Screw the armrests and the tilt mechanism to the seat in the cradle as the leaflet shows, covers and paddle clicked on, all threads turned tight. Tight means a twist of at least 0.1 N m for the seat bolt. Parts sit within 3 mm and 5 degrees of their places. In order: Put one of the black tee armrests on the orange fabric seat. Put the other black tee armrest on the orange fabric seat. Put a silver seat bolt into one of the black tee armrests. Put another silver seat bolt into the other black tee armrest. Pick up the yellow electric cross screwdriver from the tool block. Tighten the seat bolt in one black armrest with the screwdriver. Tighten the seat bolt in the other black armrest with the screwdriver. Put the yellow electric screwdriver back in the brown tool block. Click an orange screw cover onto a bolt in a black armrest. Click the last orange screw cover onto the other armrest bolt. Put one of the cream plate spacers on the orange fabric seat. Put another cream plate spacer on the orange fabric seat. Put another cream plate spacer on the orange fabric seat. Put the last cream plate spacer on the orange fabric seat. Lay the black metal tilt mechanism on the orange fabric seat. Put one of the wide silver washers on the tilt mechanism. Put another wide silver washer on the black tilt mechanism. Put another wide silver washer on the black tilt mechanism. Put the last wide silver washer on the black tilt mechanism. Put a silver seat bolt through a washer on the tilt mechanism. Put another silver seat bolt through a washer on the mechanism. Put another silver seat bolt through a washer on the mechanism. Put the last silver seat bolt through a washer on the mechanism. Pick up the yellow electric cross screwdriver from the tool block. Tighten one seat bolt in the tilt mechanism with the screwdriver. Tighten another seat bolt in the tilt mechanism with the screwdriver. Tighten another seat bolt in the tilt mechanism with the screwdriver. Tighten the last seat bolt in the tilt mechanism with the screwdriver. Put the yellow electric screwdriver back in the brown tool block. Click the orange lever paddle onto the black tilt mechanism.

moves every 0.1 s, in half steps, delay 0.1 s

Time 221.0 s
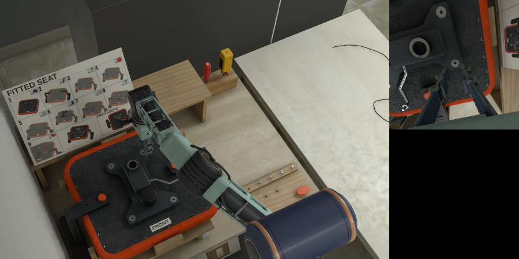C557 R475888481500600500454500589026e517797407

R600474498e537448482
R605490498
R606498499
R606506499
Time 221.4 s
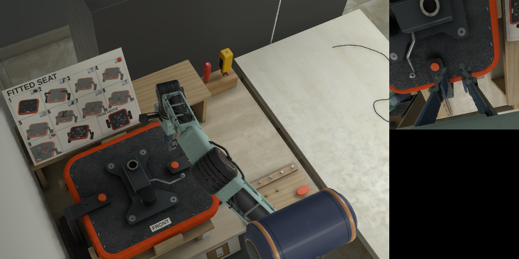C557 R497882481499600500453500589026e525785403

R609512498
R607518497
R605522498
R602528499
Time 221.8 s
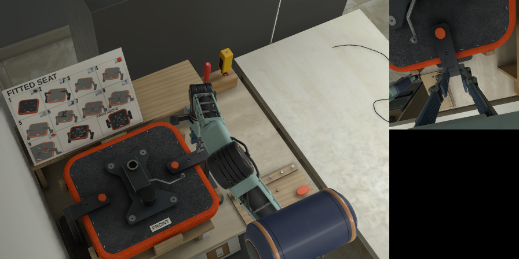C557 R520884480499600500453500589026e534777403

R600534498
R600540498e518498524
R598544498
R594550498
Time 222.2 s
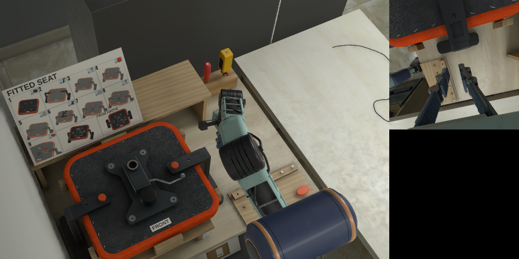C557 R543892480499600500453500588026e540775407

R589556498
R587564499
R580568498
R574578497
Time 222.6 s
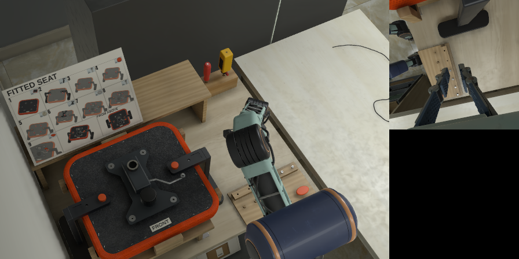C557 R563904480499600500453500588026e545777417

R565584498
R554592499
R540596499
R527590499e517552559
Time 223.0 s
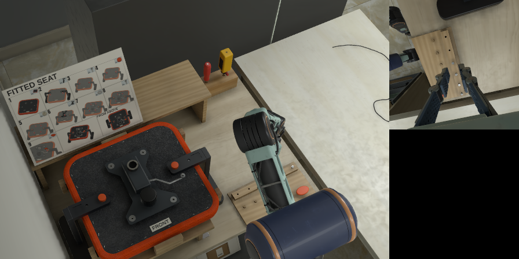C557 R577923480500600499453501588026e551785432

R513576500e514548546
R504558500
R502536501
R500518500
